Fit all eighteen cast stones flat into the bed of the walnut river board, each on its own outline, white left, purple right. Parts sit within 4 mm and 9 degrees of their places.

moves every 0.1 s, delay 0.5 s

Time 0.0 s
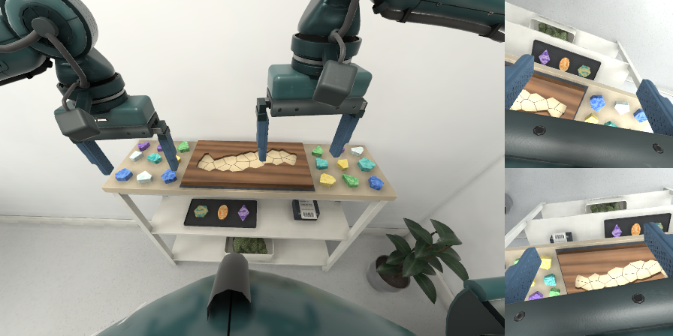C544 R519550307500600501400500493110e592508298 L448563311500600500400500493110e383526278 E495544

hold
R500502500 L500502500
R500509500e500509500 L500509500e500509500
R500517500e500518500 L500517500e500518500
R500523500e500523500 L500523500e500523500
R500527500e500524501 L500527501e499524500
R500526500e501523501 L500526500e499523500
R500521500e500520500 L500521500e500520500
R500520500e500520500 L500520500e500520500
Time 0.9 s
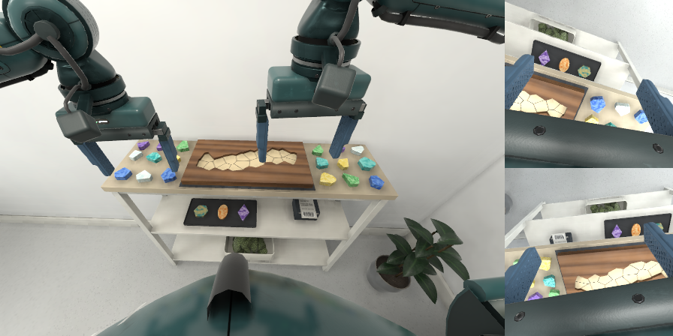C544 R519551307500600501400500493110e592508298 L448563311500600500400500493110e383526278 E495544

R500519500e500520500 L500519500e500520500
R500517500e500519500 L500517500e500519500
R500513500e499517499 L500513500e501516500
Le501508500
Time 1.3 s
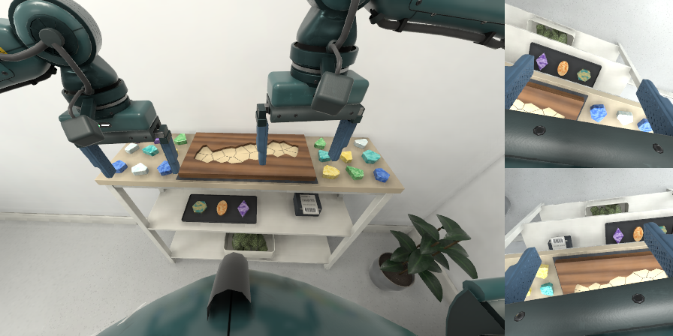C544 R519552307500600500400500493110e592509299 L449565311500600500400500493110e383527278 E495544

hold
hold
hold
hold
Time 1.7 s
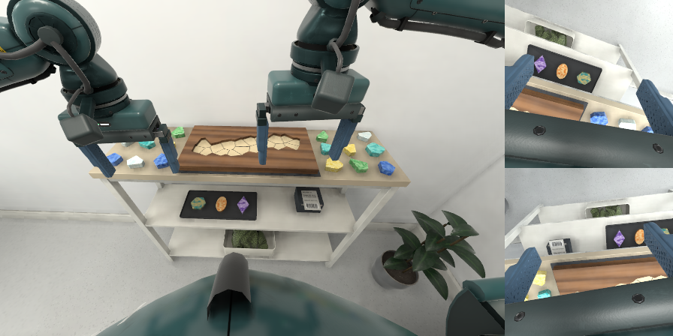C544 R519551307500600500400500493110e592508298 L449564311500600500400500493110e383527278 E495544

R500503503500499500500 L503501501500501500500
R499507508500497500500 L508502504500503500500
R498517518500493500500 L518503510500507500500
R497525527500489500500 L526505515500510500500
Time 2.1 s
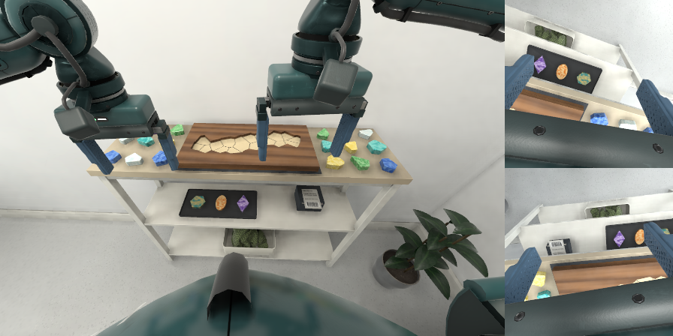C544 R519550307500600501400500493110e592508298 L449563311500600500400500493110e383526278 E495544

R497529531500488500500 L531506518500511500500
R497528530500488500500 L530505517500511500500
R498519521500491500500 L521503511501508500500
R499511512500495500500 L512502506501505500500
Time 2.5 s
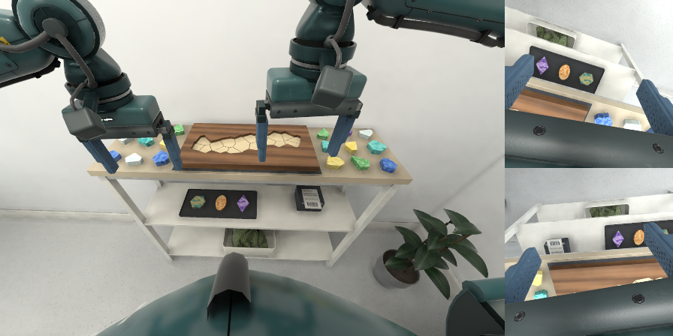C544 R519554311500600501401500488110e592510300 L452564313500600500400500498110e386526282 E495544

hold
R500501501 L501500501
hold
hold
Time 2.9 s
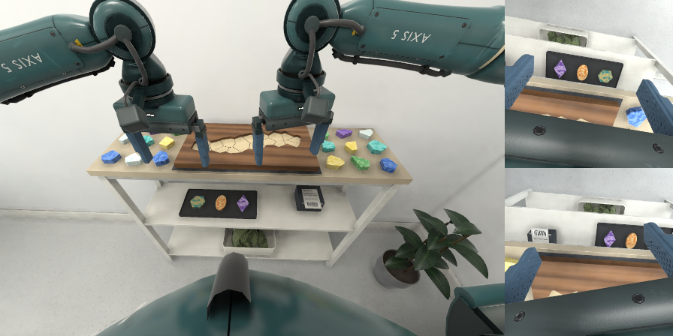C545 R518565323500600499404500471110e589518304 L464565319500600500401500513110e396526291 E495544

B503500499
B513502496
B527504491
B541505486
B551506483
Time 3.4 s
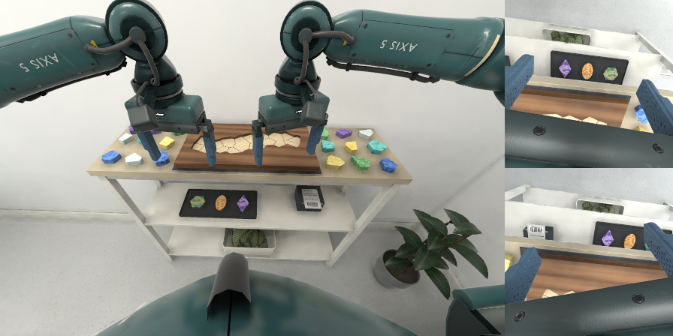C544 R518566324500600500405500470110e589519305 L465566320500600500401500515110e397526292 E495544

B558507481
B560507481
B559507481
B554507482
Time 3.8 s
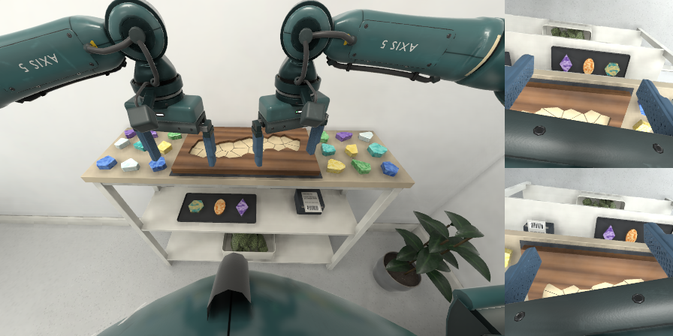C544 R518566324500600500405500470110e589519305 L465566320500600500401500515110e397526292 E495544

B546506484
B534504488
B521503493
hold
